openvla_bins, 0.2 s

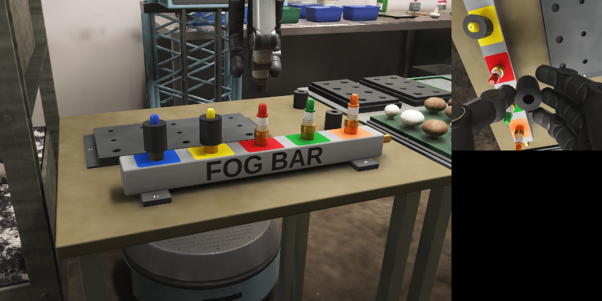R 50 -131 654, 0 92 38, -6 -38 92, 28, tips 0 -25 176, 30 19 177, 0 26 179, -30 19 177. Camera 293, 0 -92 -39

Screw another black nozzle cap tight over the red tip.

130 133 106 129 76 108 21 128 129 128 128 128 128 128 127 128 128 127 128
